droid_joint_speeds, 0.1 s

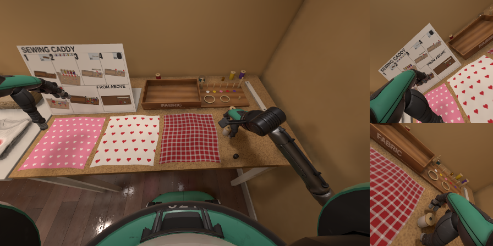R joints -1 37 -12 136 16 -82 33, 404 -204 847, 0 0 -100, 100 1 0, 60, tips 15 9 124, 24 84 126, 6 85 125, -10 40 66, -21 39 59. L joints -2 49 36 136 58 -99 16, 380 371 1020, 0 1 -100, -100 0 0, 96, tips 15 12 123, 21 -106 124, 4 -106 125, -13 -107 122, -28 -104 102. Torso joints 256. Base. Camera 125 -3 1297, 57 -2 -82, -4 -100 0

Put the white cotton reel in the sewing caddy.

[-0.03, -0.01, -0.02, -0.04, -0.03, 0.06, 0.00, 0.37, 0.000, 0.000, 0.000, 0.000, 0.000, 0.000, 0.000, 0.000, 0.000, 0.000, 0.000, 0.000, 0.000, 0.000, 0.000, 0.00, 0.00, 0.00, 0.00, 0.00, 0.00, 0.00, 0.00, 0.000, 0.000, 0.000, 0.000, 0.000, 0.000, 0.000, 0.000, 0.000, 0.000, 0.000, 0.000, 0.000, 0.000, 0.000, 0.000, 0.000, 0.000, 0.00]
